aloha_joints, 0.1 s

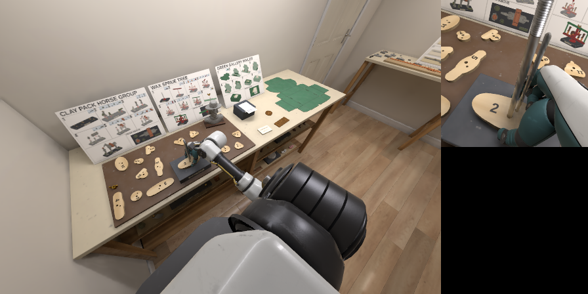R joints 0 21 110 34 -65 25, 468 -254 71, 7 45 -89, 99 -15 0, 33, tips 14 11 124, 16 73 125, 6 45 63, -10 43 56, -22 42 51. Torso joints 446. Base. Head -45 50. Camera 45 -59 694, 45 -45 -77, -71 -71 0
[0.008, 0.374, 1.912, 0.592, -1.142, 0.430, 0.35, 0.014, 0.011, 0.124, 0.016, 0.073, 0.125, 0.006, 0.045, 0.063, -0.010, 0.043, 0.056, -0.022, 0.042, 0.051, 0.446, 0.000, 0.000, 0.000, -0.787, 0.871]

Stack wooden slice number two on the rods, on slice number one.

[0.009, 0.372, 1.911, 0.589, -1.141, 0.430, 0.37, 0.014, 0.008, 0.124, 0.016, 0.076, 0.125, 0.006, 0.045, 0.063, -0.010, 0.043, 0.056, -0.021, 0.042, 0.051, 0.446, 0.000, 0.000, 0.000, -0.786, 0.872]
